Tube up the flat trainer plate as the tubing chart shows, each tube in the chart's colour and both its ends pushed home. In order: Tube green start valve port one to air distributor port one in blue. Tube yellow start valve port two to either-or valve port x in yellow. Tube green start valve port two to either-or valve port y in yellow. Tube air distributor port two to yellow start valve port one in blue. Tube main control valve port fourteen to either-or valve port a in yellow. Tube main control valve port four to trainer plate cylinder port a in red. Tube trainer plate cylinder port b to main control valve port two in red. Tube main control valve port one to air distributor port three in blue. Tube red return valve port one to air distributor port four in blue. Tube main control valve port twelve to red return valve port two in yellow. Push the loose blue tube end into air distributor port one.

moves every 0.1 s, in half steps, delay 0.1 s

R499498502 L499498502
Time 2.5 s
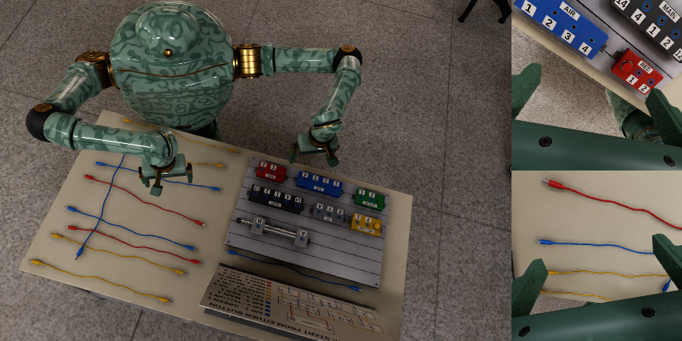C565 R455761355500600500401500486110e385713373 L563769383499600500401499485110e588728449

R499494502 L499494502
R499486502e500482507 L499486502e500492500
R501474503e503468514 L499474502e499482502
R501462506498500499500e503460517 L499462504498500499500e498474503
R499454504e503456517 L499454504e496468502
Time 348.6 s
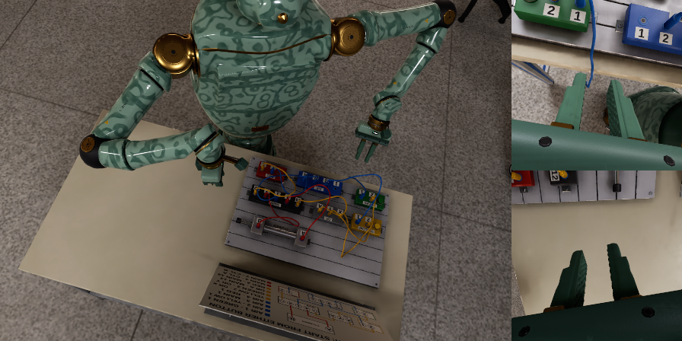C565 R492757357516599498492500400024e414725362 L616793397483582445404500529024e652699472

L515538556500496500500
L516552562500496500505
L515568556
Re500500500 L511578544500500500505e503544488
L508584534501500498500e513542446
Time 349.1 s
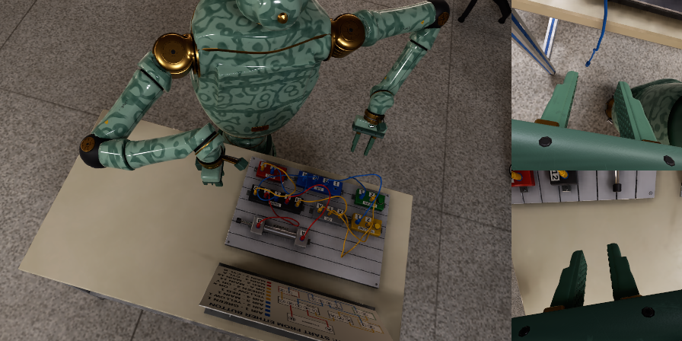C565 R492757357516599498492500400024e414725362 L620810412485582444403500526044e651705476

L507584529503500499506
L503586521
L498588518502500501505e502568409
L497590515e489578442
L499590512500498500506e480580465
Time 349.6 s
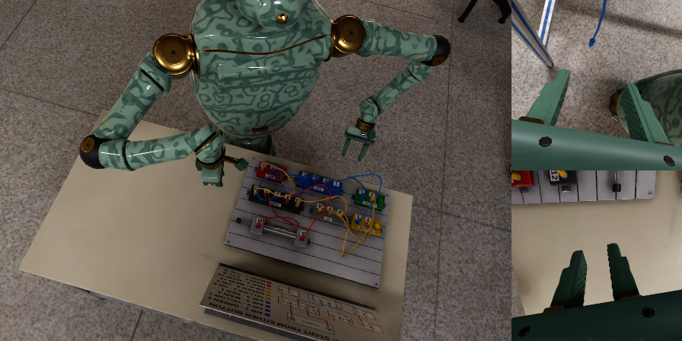C565 R492757357516599498492500400024e414725362 L621832417485582445404500526055e654717455

L499588509e474580482
L499588509500498500505e468578493
L500584507e467572499
L501576506503500499505e465566498
L502562504
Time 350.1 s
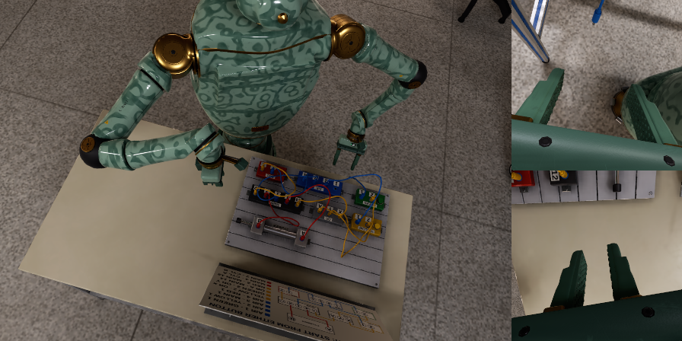C565 R492757357516599498492500400024e414725362 L621858419484581444403499526071e644743449

L502544501501498498500
L502524501
hold
hold
L500498500
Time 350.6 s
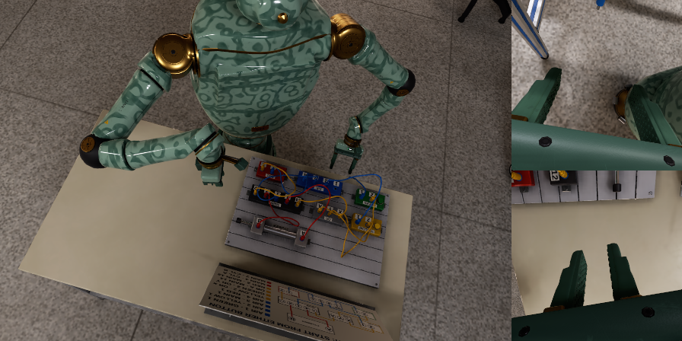C565 R492757357516599498492500400024e414725362 L621865419485582444403500525071e640749448

L499500497
L497508483
L493518464
L490526444
L490530430
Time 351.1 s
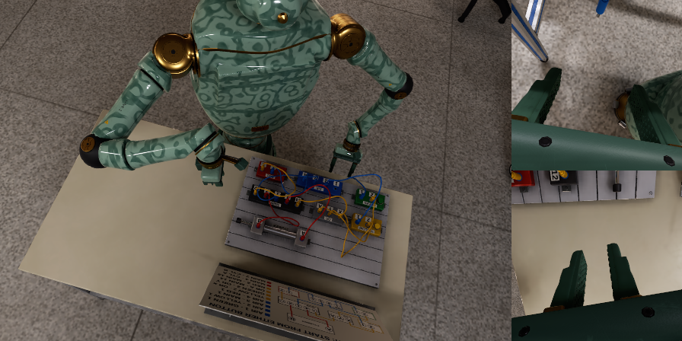C565 R492757357516599498492500400024e414725362 L620867414485582444403500525071e639751446

L487530423
L484526424501500498500
L484520428
L486514435501500498477e473516458
L489508449
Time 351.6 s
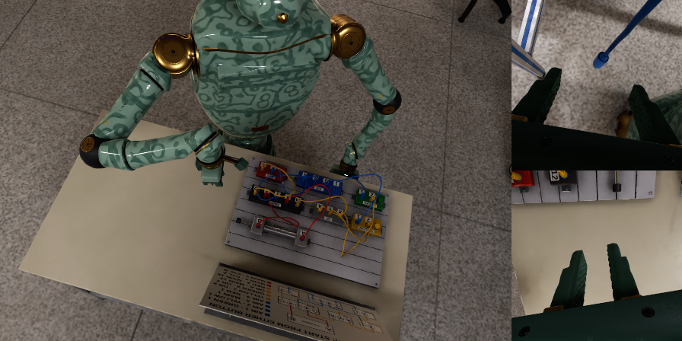C565 R492757357516599498492500400024e415725362 L616875391485582445403500526066e629759433

L492502463
L495500479
hold
hold
hold
hold
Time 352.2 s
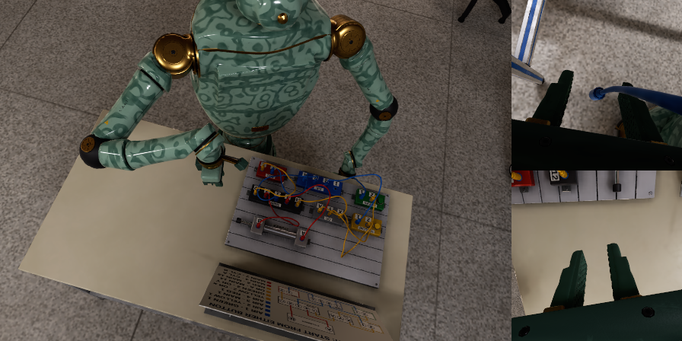C565 R492757357516599498492500400024e415725362 L615876386486582445403500526048e627760430

hold
L502498508503500499482
L500498514507500497460
L499498509504500498460
L501498503500500500485
hold
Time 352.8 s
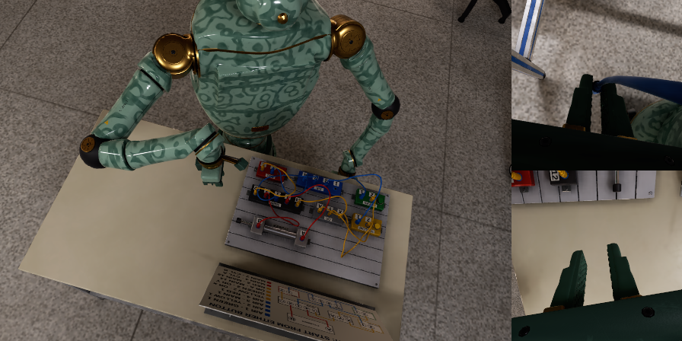C565 R492757357516599498492500400024e414725362 L615875388486584447403500525010e629759431

L501496503
L504480515
L510460528497500501500
L513440538493502503500
L512422540493502503500
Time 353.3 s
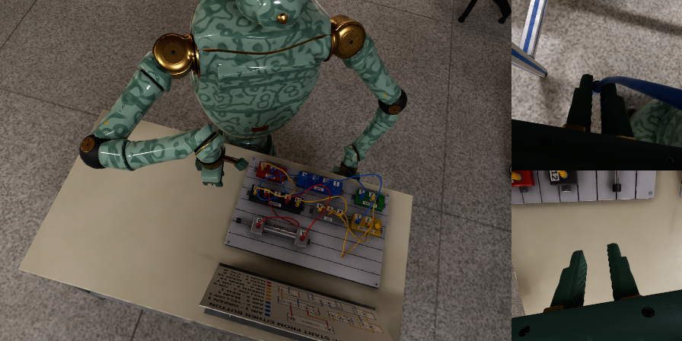C565 R492757357516599498492500400024e415726362 L617867394486583446403501526010e637752436

L507410532
L504406522
L501404516
L499404512e537422530
L497404508499502502500e529426532
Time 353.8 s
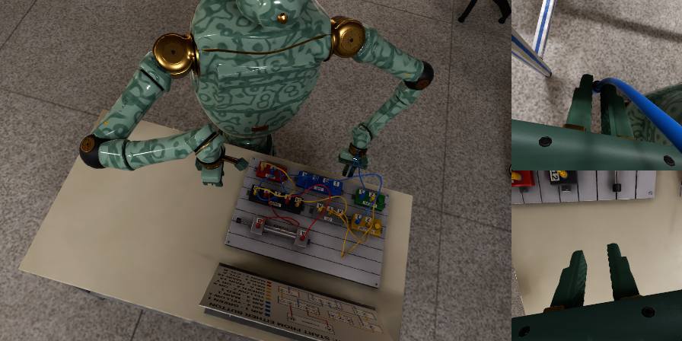C565 R492757357516599498492500400024e414726362 L618842400486582445403501526010e650731447

L496404502e523426540
L496404499499504502500
L497402498499506502500
L495402497499508502500
L490404493499508502500
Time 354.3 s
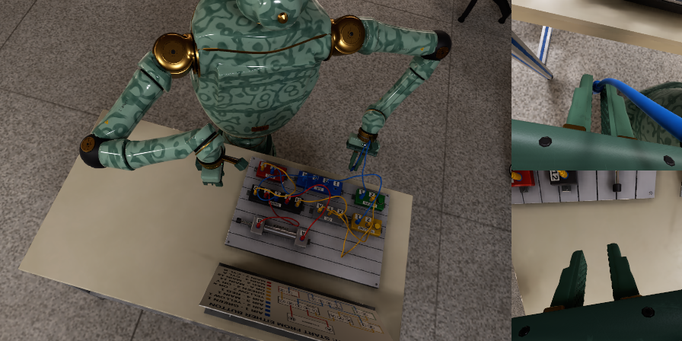C565 R492757357516599498492500400024e415725362 L617815400483582445404500529010e654711461

L481406485497508501500
L474408478497508501500
L467416467500506500500
L457428456500506500500
L448454445500510500500
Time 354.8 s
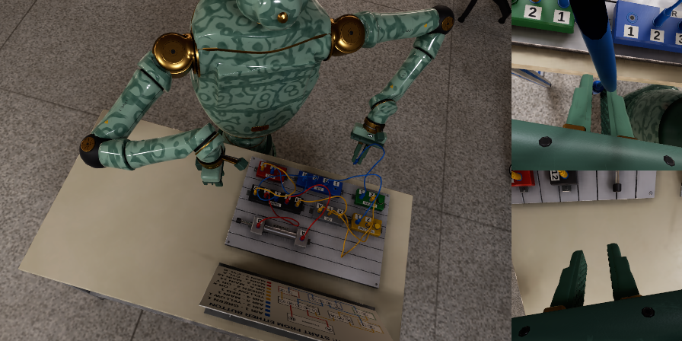C565 R492757357516599498492500400024e415725362 L611793394480582446406500535010e653703470

L440480435499512502500
L442502436499514502500
L449514441498514499500
L461518451497512501500
L472516464496508502500
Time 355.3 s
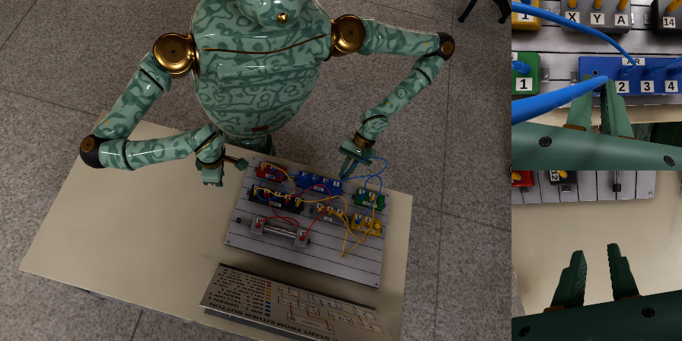C565 R492757357516599498492500400024e415725362 L595792376473581449412500547010e654715450

L484510481
hold
hold
hold
hold
hold
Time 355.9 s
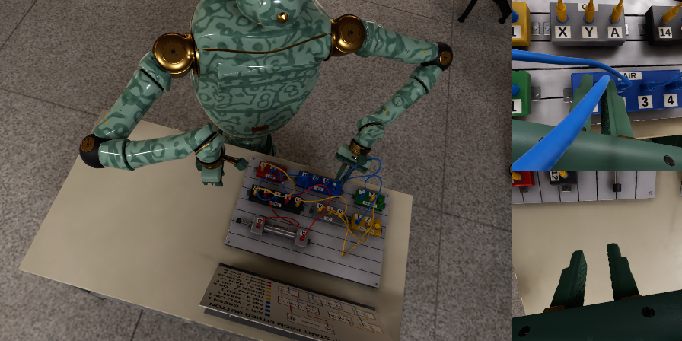C565 R492757357516599498492500400024e414725362 L593794373472581448412500548010e654717447

L502500501
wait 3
L501502498
L501506498
L501508498497502501500
L501510498
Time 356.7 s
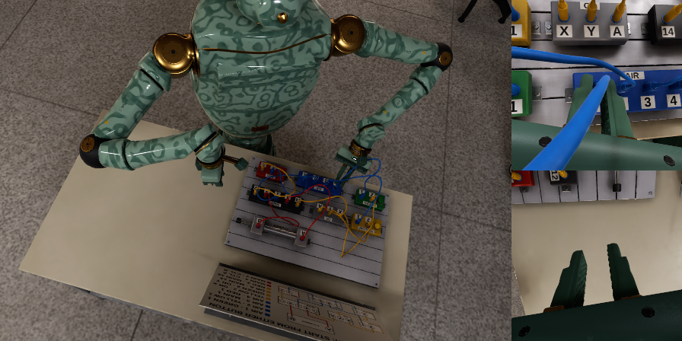C565 R492757357516599498492500400024e414725362 L594795373471580448412500548010e654717447

L501510498
L500510500
L500510500
L500510500
L499510502
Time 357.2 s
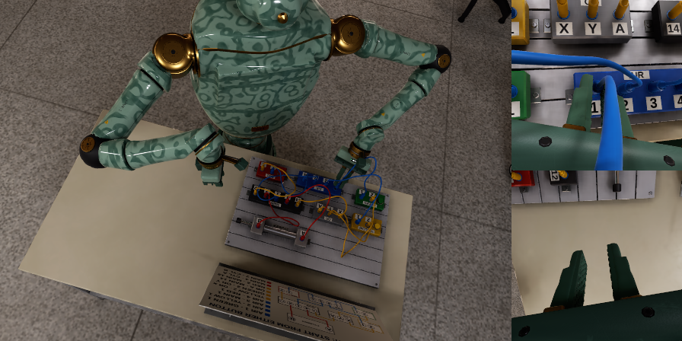C565 R492757357516599498492500400024e414725362 L594798373471580447413501549010e654719446

L499510502
L500510500
L500512500
L500512500
L500514500
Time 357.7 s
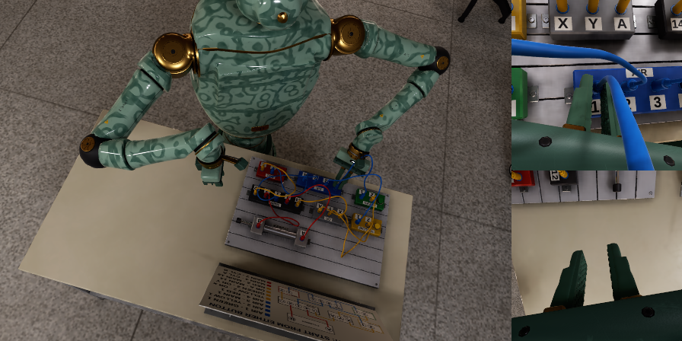C565 R492757357516599498492500400024e415725362 L594801373471580447413501549010e653720446

L500514500
L500516500
L500520500
L500518500
L500500500500500500500
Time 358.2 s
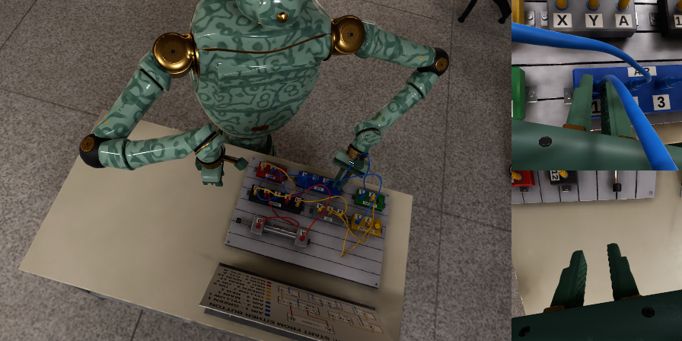C565 R492757357516599498492500400024e415725362 L594802373471579447413501549010e653721446

hold
hold
hold
hold
hold
L500506500503498499500
